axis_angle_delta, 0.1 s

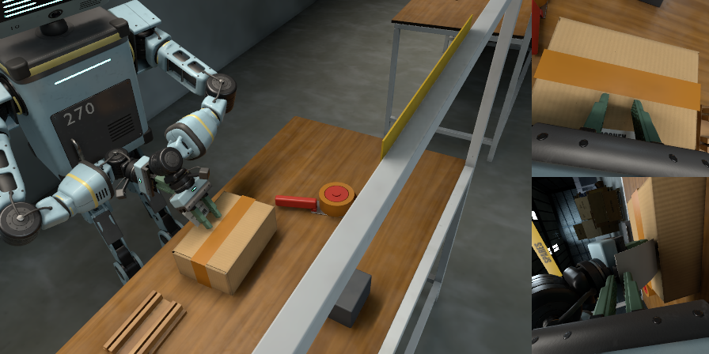R 421 6 192, 95 25 -16, -16 -3 -99, 13. L 527 33 115, 52 14 -84, 25 -97 -1, 36. Base. Camera 1272 -411 967, -57 51 -65, 72 68 -10

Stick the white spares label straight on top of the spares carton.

right position: 0.1 0.1 0.2; rotation: 0.44 -0.89 0.10 0.4; gripper: 1.4
left position: 0.0 0.0 0.6; rotation: 0.61 -0.79 0.02 0.4; gripper: 3.6
base: 0.0 0.0 0.0
